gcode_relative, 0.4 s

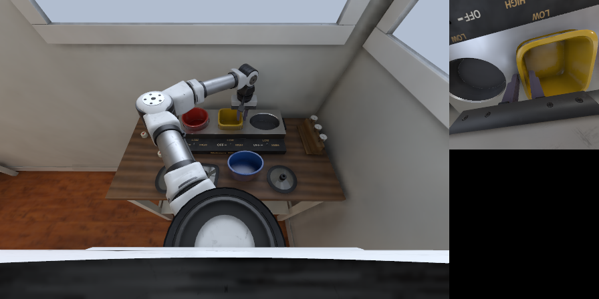R 790 -85 901, 0 1 -100, 0 100 1, 21. Base. Head 0 57. Camera 240 0 1456, 54 0 -84, 0 -100 0

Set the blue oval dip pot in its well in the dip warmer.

G91 G1 X-34.8 Y-10.8 Z35.4 A0.0 B0.0 C0.5 S25.3
